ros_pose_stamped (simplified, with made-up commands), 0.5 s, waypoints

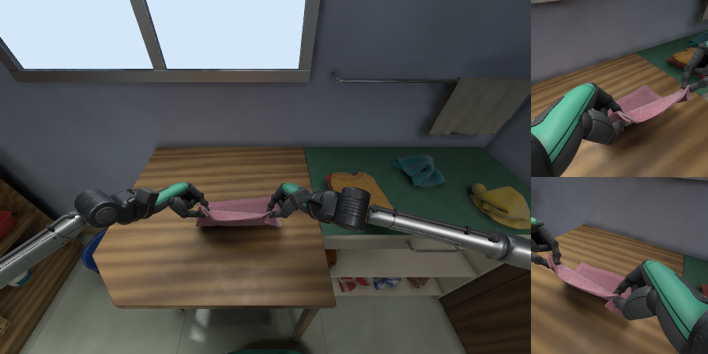R 431 -16 924, -2 55 -83, 98 18 9, 0, tips 13 45 122, 17 57 126, 6 45 63, -10 43 56, -22 42 51. L 433 161 924, -2 -54 -84, -98 17 -8, 0, tips 12 -44 121, 17 -59 124, 7 -45 63, -10 -43 56, -22 -41 51. Base. Head 0 41. Camera 109 0 1374, 71 0 -70, 0 -100 0
right_pose: {position: {x: 0.4311, y: -0.0156, z: 0.9237}, orientation: {x: -0.605, y: -0.742, z: -0.216, w: 0.193}}
right_gripper: {position: 0.0000}
right_thumb: {thumb_x: 0.0135, thumb_y: 0.0448, thumb_z: 0.1216}
right_index: {index_x: 0.0165, index_y: 0.0571, index_z: 0.1258}
right_middle: {middle_x: 0.0065, middle_y: 0.0450, middle_z: 0.0626}
right_ring: {ring_x: -0.0105, ring_y: 0.0426, ring_z: 0.0557}
right_little: {little_x: -0.0220, little_y: 0.0417, little_z: 0.0512}
left_pose: {position: {x: 0.4328, y: 0.1605, z: 0.9240}, orientation: {x: 0.610, y: -0.740, z: 0.210, w: 0.188}}
left_gripper: {position: 0.0000}
left_thumb: {thumb_x: 0.0119, thumb_y: -0.0438, thumb_z: 0.1209}
left_index: {index_x: 0.0171, index_y: -0.0586, index_z: 0.1244}
left_middle: {middle_x: 0.0067, middle_y: -0.0448, middle_z: 0.0627}
left_ring: {ring_x: -0.0102, ring_y: -0.0428, ring_z: 0.0557}
left_little: {little_x: -0.0220, little_y: -0.0415, little_z: 0.0509}
base: {forward: 0.0000, left: 0.0000, turn_left: 0.000}
head: {pan: 0.000, tilt: 0.723}

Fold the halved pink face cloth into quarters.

right_pose: {position: {x: 0.4238, y: -0.0166, z: 0.9179}, orientation: {x: -0.605, y: -0.742, z: -0.215, w: 0.193}}
right_thumb: {thumb_x: 0.0195, thumb_y: 0.0708, thumb_z: 0.1072}
right_index: {index_x: 0.0233, index_y: 0.0227, index_z: 0.1059}
right_ring: {ring_x: -0.0107, ring_y: 0.0427, ring_z: 0.0555}
right_little: {little_x: -0.0212, little_y: 0.0408, little_z: 0.0522}
left_pose: {position: {x: 0.4249, y: 0.1617, z: 0.9187}, orientation: {x: 0.611, y: -0.740, z: 0.210, w: 0.187}}
left_thumb: {thumb_x: 0.0192, thumb_y: -0.0683, thumb_z: 0.1079}
left_index: {index_x: 0.0219, index_y: -0.0285, index_z: 0.1081}
left_middle: {middle_x: 0.0066, middle_y: -0.0448, middle_z: 0.0627}
left_ring: {ring_x: -0.0103, ring_y: -0.0430, ring_z: 0.0553}
left_little: {little_x: -0.0215, little_y: -0.0411, little_z: 0.0509}
base: {forward: -0.0001, left: 0.0002, turn_left: 0.000}
